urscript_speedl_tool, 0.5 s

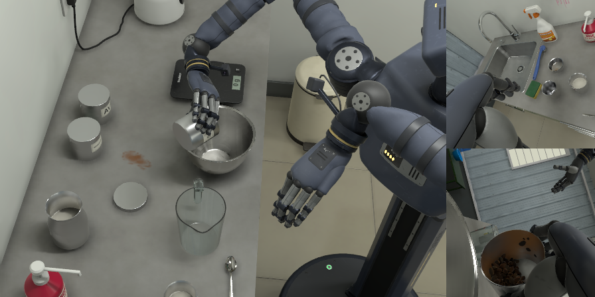R -13 1213 1070, -31 62 -72, 55 -50 -67, 76, tips 16 2 125, 21 93 125, 4 93 125, -12 89 122, -27 89 109. L 186 962 685, 0 100 0, 76 0 65, 96, tips 15 12 123, 21 -106 124, 4 -106 125, -13 -107 122, -28 -104 102. Camera 1410, 3 77 64, 100 -4 0

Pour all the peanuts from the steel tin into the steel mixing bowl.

speedl(in_tool([0.016, -0.004, -0.004, -0.03, -0.22, -0.21]), a=5) # right
rq_move(91) # right
set_thumb([0.000, 0.000, 0.000]) # right
set_index([0.000, 0.000, 0.000]) # right
set_middle([0.000, 0.000, 0.000]) # right
set_ring([0.000, 0.000, 0.000]) # right
set_little([0.000, 0.000, 0.000]) # right
speedl(in_tool([0.000, 0.000, 0.000, 0.00, 0.00, 0.00]), a=5) # left
rq_move(0) # left
set_thumb([0.000, 0.000, 0.000]) # left
set_index([0.000, 0.000, 0.000]) # left
set_middle([0.000, 0.000, 0.000]) # left
set_ring([0.000, 0.000, 0.000]) # left
set_little([0.000, 0.000, 0.000]) # left
